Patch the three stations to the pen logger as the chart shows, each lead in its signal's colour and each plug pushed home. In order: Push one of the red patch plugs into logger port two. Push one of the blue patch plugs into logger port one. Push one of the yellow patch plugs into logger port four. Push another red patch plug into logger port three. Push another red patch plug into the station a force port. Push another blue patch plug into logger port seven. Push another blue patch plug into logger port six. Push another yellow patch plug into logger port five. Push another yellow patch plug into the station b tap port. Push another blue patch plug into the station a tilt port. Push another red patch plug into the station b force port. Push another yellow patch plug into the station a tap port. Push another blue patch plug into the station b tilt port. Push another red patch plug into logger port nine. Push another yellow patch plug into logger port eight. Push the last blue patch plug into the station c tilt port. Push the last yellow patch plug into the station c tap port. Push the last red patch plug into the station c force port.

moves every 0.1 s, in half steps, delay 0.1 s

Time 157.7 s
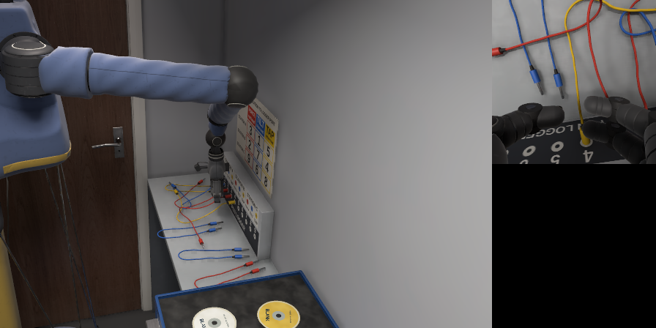C527 R483758680505600500510499600021t500478658i515520660m485521660e498613591

R473520426500582500500e499540432
R473520426499582498500e497538433
R473518426499582498500e495536437
R473520426497580499500e494534435
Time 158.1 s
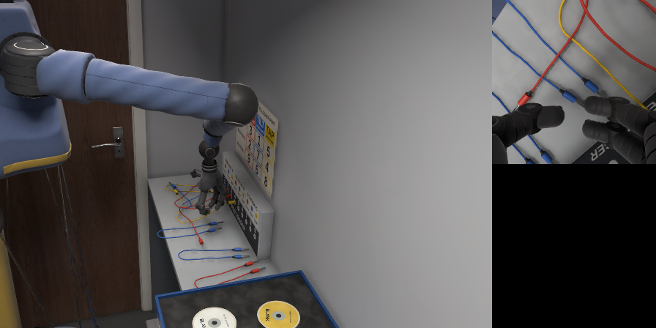C527 R477763664504600497567499574021t500478658i515520660m485521660e497620576

R475518429500576500500e491530434
R476514431499566498500
R478510439497546499500
R481504453498524501500
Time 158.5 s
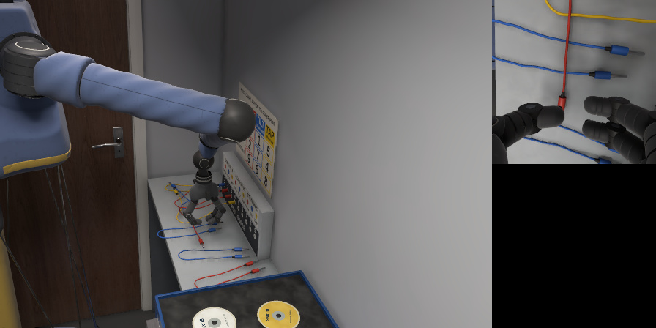C527 R472767647502600494595500532021t500478658i515520660m485521660e495626563

R489500476500508500500
R493498492500502500500
hold
hold
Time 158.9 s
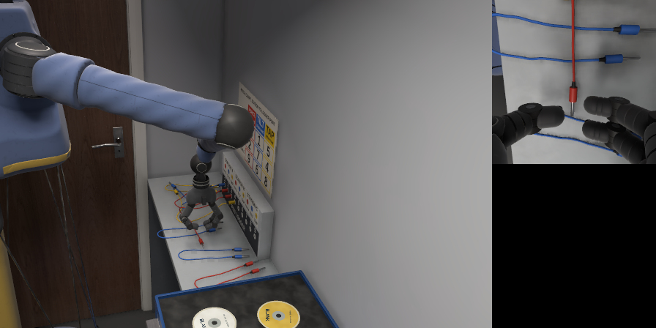C527 R471767645502600495595500530021t500478658i515520660m485521660e495626559

R498518501
R498540501
R497552499498498501500e496530514
R499552498e496528514
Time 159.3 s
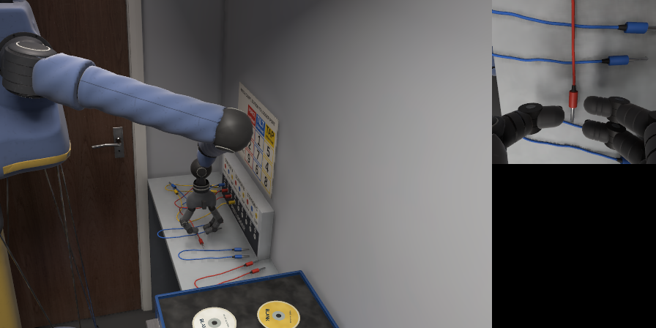C527 R472774645501600494595501531021t500478658i515520660m485521660e494631562

R498544501e495528507
R498532501e495522503
R498522501
R497518499
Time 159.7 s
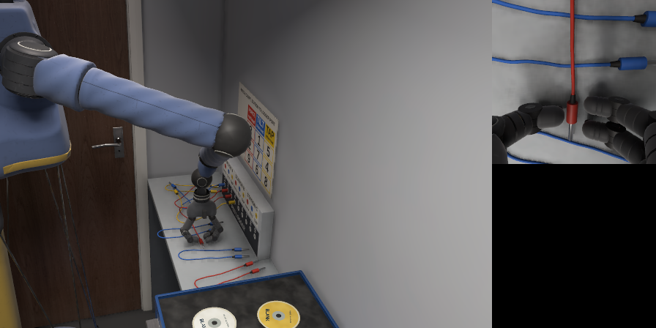C527 R472783645501600494595501531020t500478658i515520659m485521660e493635564

R496510500
hold
Rt500504500i500497501m500495500
Rt500504501i500497502
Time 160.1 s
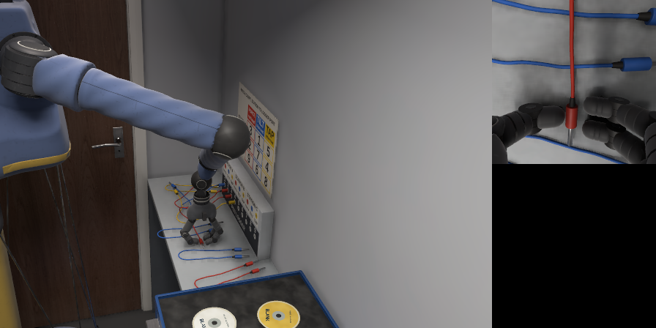C527 R472784645502600494595500531019t500479658i515519658m485520660e493636563

R496500500499498498500m500495500
R496494500t500503501i500497502m500495500
R496492500t500503500i500497501m500495500
Rt500501500i500496501m500495500
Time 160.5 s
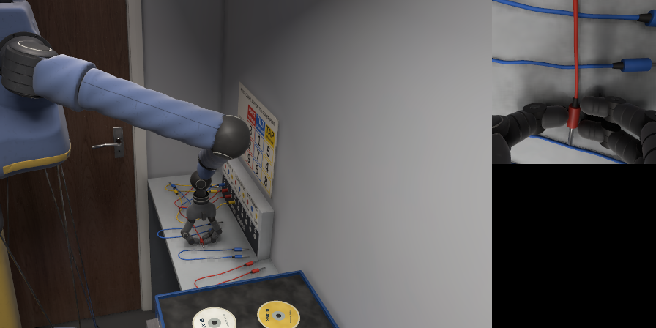C527 R472783645502600494595500532009t500483659i515515660m485513660e493636563

Rt500500499i500499499m500499499
Rt500504497i500497498m500498498
Rt500507496i500496497m500496497
R498484501500496500500t500508495i500495497m500495497
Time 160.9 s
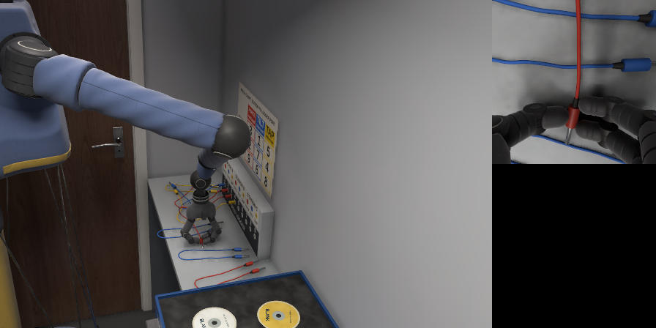C527 R472783645502600494595500532007t500484658i515514659m485512659e493636563

R498460505501486502500t500508497i500494498m500494498
R499442510501478502500e509460495
R497432511501474502500e510452497
R499428514501474502500t500508496i500493497m500493497e509452495
